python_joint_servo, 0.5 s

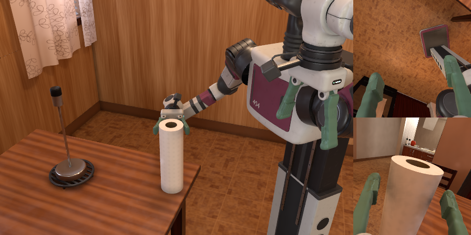R joints -25 45 79 -35 82 -121, 277 -310 985, 43 90 0, 90 -43 0, 100. L joints 16 144 104 -34 94 -167, 271 287 1325, 0 0 -100, 0 -100 0, 100. Torso joints 824. Camera 703 684 1652, -36 -79 -49, -91 41 -1
right.servo_j([-0.429, 0.782, 1.387, -0.610, 1.440, -2.107])
right.gripper.move(0.100)
left.servo_j([0.286, 2.515, 1.818, -0.591, 1.640, -2.913])
left.gripper.move(0.100)
torso.move(0.824)

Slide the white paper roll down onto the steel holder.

right.servo_j([-0.408, 0.724, 1.462, -0.678, 1.363, -2.049])
left.servo_j([0.287, 2.514, 1.819, -0.592, 1.640, -2.912])
